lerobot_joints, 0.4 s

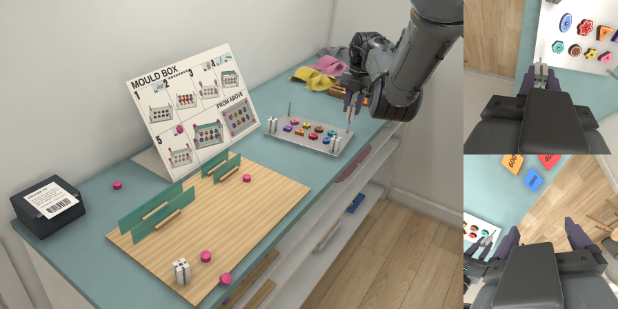R joints 36 -4 -7 66 3 -103 5, 619 -169 197, 0 0 -100, 0 -100 0, 94. L joints 22 -8 -23 71 20 -95 139, 532 67 104, 0 0 -100, 70 71 0, 26. Torso joints 651. Base. Camera -431 673 655, 81 -18 -57, -21 -98 1
{"right_j1.pos": 35.8, "right_j2.pos": -4.3, "right_j3.pos": -7.0, "right_j4.pos": 66.5, "right_j5.pos": 2.8, "right_j6.pos": -102.5, "right_j7.pos": 5.4, "right_grip.pos": 100, "left_j1.pos": 22.2, "left_j2.pos": -7.9, "left_j3.pos": -22.8, "left_j4.pos": 71.0, "left_j5.pos": 20.3, "left_j6.pos": -94.6, "left_j7.pos": 139.3, "left_grip.pos": 27, "t1.pos": 651.3, "forward.pos": 0.0, "left.pos": 0.0, "turn_left.pos": 0.0}

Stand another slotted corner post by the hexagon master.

{"right_j1.pos": 35.8, "right_j2.pos": -4.3, "right_j3.pos": -7.0, "right_j4.pos": 66.5, "right_j5.pos": 2.8, "right_j6.pos": -102.5, "right_j7.pos": 5.4, "right_grip.pos": 100, "left_j1.pos": 22.2, "left_j2.pos": -8.1, "left_j3.pos": -22.6, "left_j4.pos": 70.4, "left_j5.pos": 20.3, "left_j6.pos": -94.0, "left_j7.pos": 139.2, "left_grip.pos": 1, "t1.pos": 651.3, "forward.pos": 0.0, "left.pos": 0.0, "turn_left.pos": 0.0}
